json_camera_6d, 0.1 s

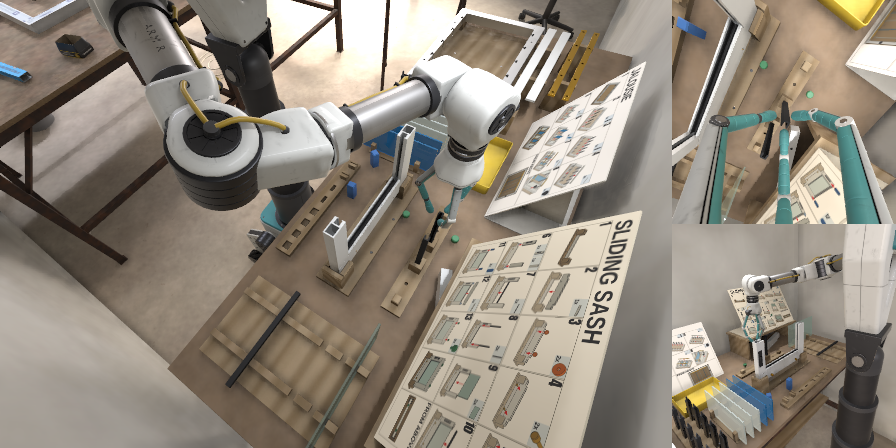R 230 -24 714, 7 50 86, 84 44 -32, 26, tips 0 -20 200, 16 10 199, -17 10 200. Base. Camera 1590, -7 -50 -86
{"arm": {"position": [0.230, -0.024, 0.714], "rotation": [0.544, -0.746, 0.385, 0.836, 0.443, -0.323], "gripper": 0.026, "thumb": [0.000, -0.020, 0.200], "index": [0.016, 0.010, 0.199], "middle": [-0.017, 0.010, 0.200]}, "base": [0.000, 0.000, 0.000]}

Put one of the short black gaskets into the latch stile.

{"arm": {"position": [0.231, -0.023, 0.714], "rotation": [0.544, -0.746, 0.385, 0.836, 0.443, -0.324], "gripper": 0.023, "thumb": [0.000, -0.016, 0.200], "index": [0.014, 0.008, 0.199], "middle": [-0.015, 0.008, 0.200]}, "base": [0.000, 0.000, 0.000]}
